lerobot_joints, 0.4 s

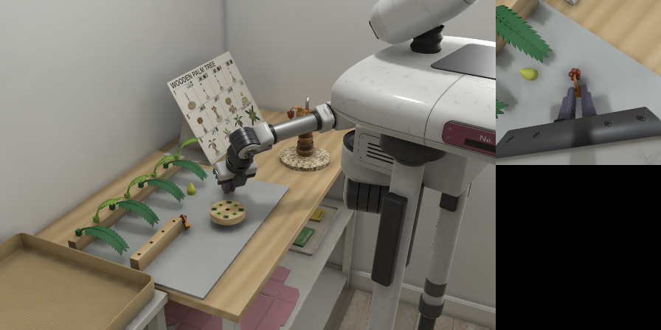R joints 68 96 -95 130 -120 81 91, 711 -71 34, 46 -21 -86, -42 -91 0, 11. Torso joints 561. Base. Camera -159 865 774, 57 -68 -46, -76 -64 -1
{"j1.pos": 68.2, "j2.pos": 96.0, "j3.pos": -95.4, "j4.pos": 129.9, "j5.pos": -119.8, "j6.pos": 81.0, "j7.pos": 90.6, "grip.pos": 10, "t1.pos": 561.0, "forward.pos": 0.0, "left.pos": 0.0, "turn_left.pos": 0.0}

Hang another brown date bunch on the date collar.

{"j1.pos": 68.6, "j2.pos": 97.1, "j3.pos": -92.9, "j4.pos": 129.7, "j5.pos": -117.0, "j6.pos": 81.8, "j7.pos": 89.6, "grip.pos": 0, "t1.pos": 561.1, "forward.pos": 0.0, "left.pos": 0.0, "turn_left.pos": 0.0}
